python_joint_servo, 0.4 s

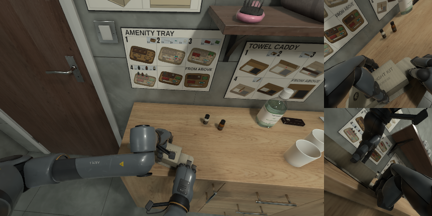R joints -4 29 -72 107 -79 -87 101, 377 -60 810, 69 -20 -70, 67 -20 72, 0, tips 23 44 81, 24 49 124, 6 44 75, -13 40 67. L joints 31 49 -65 133 18 -77 68, 430 29 841, -7 -4 -100, -95 30 6, 71, tips 17 -3 126, 27 -90 125, 6 -90 124, -16 -90 121. Torso joints 630. Base. Camera 130 8 1388, 70 7 -71, 10 -100 0
right.servo_j([-0.076, 0.499, -1.257, 1.874, -1.370, -1.525, 1.762])
right.gripper.move(0.000)
right.move_thumb(0.023, 0.044, 0.081)
right.move_index(0.024, 0.049, 0.124)
right.move_middle(0.006, 0.044, 0.075)
right.move_ring(-0.013, 0.040, 0.067)
left.servo_j([0.539, 0.852, -1.135, 2.317, 0.313, -1.336, 1.182])
left.gripper.move(0.071)
left.move_thumb(0.017, -0.003, 0.126)
left.move_index(0.027, -0.090, 0.125)
left.move_middle(0.006, -0.090, 0.124)
left.move_ring(-0.016, -0.090, 0.121)
torso.move(0.630)
base.move(0.000, 0.000, 0.000)

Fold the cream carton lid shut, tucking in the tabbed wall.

right.servo_j([-0.074, 0.497, -1.255, 1.859, -1.357, -1.519, 1.763])
right.move_thumb(0.023, 0.044, 0.080)
right.move_index(0.023, 0.035, 0.118)
right.move_middle(0.006, 0.043, 0.075)
left.servo_j([0.524, 0.862, -1.143, 2.320, 0.292, -1.307, 1.174])
left.gripper.move(0.055)
left.move_thumb(0.016, -0.029, 0.126)
left.move_index(0.025, -0.070, 0.124)
left.move_middle(0.006, -0.080, 0.123)
left.move_ring(-0.016, -0.086, 0.121)
